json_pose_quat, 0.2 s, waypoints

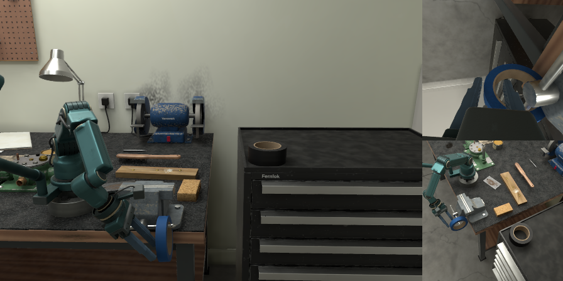R 303 -227 13, 51 27 -81, -9 96 26, 33. Camera 521 -980 511, -9 96 -28, 100 10 0
{"arm": {"position": [0.303, -0.227, 0.013], "rotation": [0.271, -0.007, 0.952, 0.139], "gripper": 0.033}}

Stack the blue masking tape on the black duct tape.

{"arm": {"position": [0.313, -0.222, 0.001], "rotation": [0.271, -0.003, 0.951, 0.152]}}
